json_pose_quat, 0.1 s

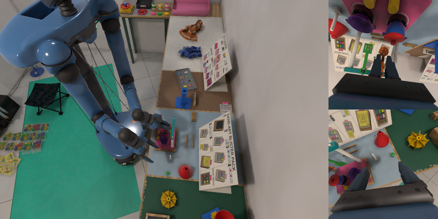R 564 -323 153, 64 3 -77, 5 -100 -1, 83. L 586 -118 144, 79 22 -57, -26 96 0, 16. Base. Camera 779 -629 1191, -21 50 -84, 94 35 -3
{"right": {"position": [0.564, -0.323, 0.153], "rotation": [0.011, -0.939, -0.020, -0.342], "gripper": 0.083}, "left": {"position": [0.586, -0.118, 0.144], "rotation": [0.458, -0.119, 0.879, 0.061], "gripper": 0.016}, "base": [0.000, 0.000, 0.000]}

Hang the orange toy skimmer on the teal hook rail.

{"right": {"rotation": [0.009, -0.940, -0.021, -0.341], "gripper": 0.094}, "left": {"position": [0.586, -0.119, 0.144], "rotation": [0.459, -0.118, 0.878, 0.062]}}
